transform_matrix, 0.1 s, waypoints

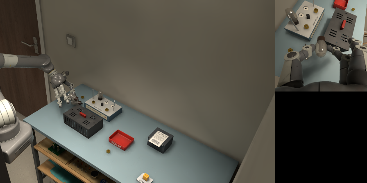R 632 5 131, 2 -68 -73, -99 -9 7, 33, tips 0 -30 175, 30 94 177, 0 27 178, -30 106 172. Base. Camera -629 -861 1272, 77 25 -58, 37 -93 9
matrix: 0.113 -0.993 0.015 0.632 -0.725 -0.093 -0.683 0.005 0.680 0.066 -0.730 0.131; gripper: 0.033; thumb: 0.000 -0.030 0.175; index: 0.030 0.094 0.177; middle: 0.000 0.027 0.178; ring: -0.030 0.106 0.172
base: 0.000 0.000 0.000

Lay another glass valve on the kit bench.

matrix: 0.180 -0.984 -0.005 0.611 -0.565 -0.100 -0.819 0.035 0.805 0.150 -0.574 0.091; gripper: 0.019; thumb: 0.000 -0.012 0.169; index: 0.030 0.095 0.176; middle: 0.000 -0.004 0.166; ring: -0.030 0.108 0.171
base: 0.000 0.000 -0.001
